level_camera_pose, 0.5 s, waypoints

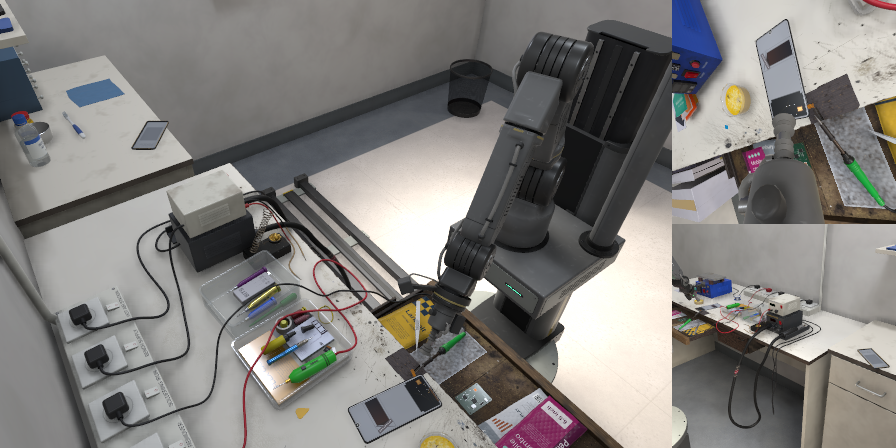R 157 785 509, -39 75 -54, -38 40 84, 40. Base. Camera 863, -1 67 74, 100 1 0
R539696377461575446462540584040 B500500500

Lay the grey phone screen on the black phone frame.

R527705363488598484475513596040
